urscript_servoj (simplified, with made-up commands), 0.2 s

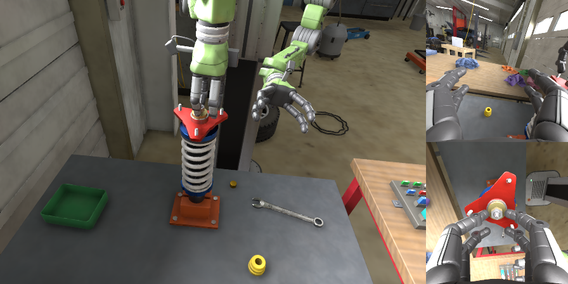R joints -16 24 71 19 118 150 -44, 589 -49 407, 0 0 -100, -100 3 0, 26, tips 19 -21 146, 18 21 147, -18 21 147, -18 -21 146. L joints -24 -46 44 96 90 34 -8, 532 129 371, 100 8 -1, 8 -98 17, 109, tips 18 62 146, 18 -62 146, -18 -62 147, -18 62 147. Torso joints 826. Base. Camera 1073 21 726, -75 -8 -65, -16 98 6
right: servoj([-0.2839, 0.4226, 1.2353, 0.3277, 2.0596, 2.6217, -0.7669])
right: rq_move(202)
right: set_thumb([0.019, -0.021, 0.146])
right: set_index([0.018, 0.021, 0.147])
right: set_middle([-0.018, 0.021, 0.147])
right: set_ring([-0.018, -0.021, 0.146])
left: servoj([-0.4232, -0.7989, 0.7753, 1.6697, 1.5638, 0.5957, -0.1410])
left: rq_move(35)
left: set_thumb([0.018, 0.062, 0.146])
left: set_index([0.018, -0.062, 0.146])
left: set_middle([-0.018, -0.062, 0.147])
left: set_ring([-0.018, 0.062, 0.147])
set_torso([0.826])
set_base([0.000, 0.000, 0.0000])

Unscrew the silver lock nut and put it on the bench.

right: servoj([-0.2722, 0.4634, 1.1700, 0.3521, 2.0660, 2.6157, -0.2413])
right: rq_move(203)
right: set_ring([-0.018, -0.020, 0.146])
left: servoj([-0.4233, -0.8019, 0.7808, 1.6618, 1.5535, 0.5946, -0.1293])
left: set_index([0.018, -0.063, 0.146])
left: set_middle([-0.018, -0.063, 0.146])
set_torso([0.828])
set_base([0.000, 0.000, 0.0001])
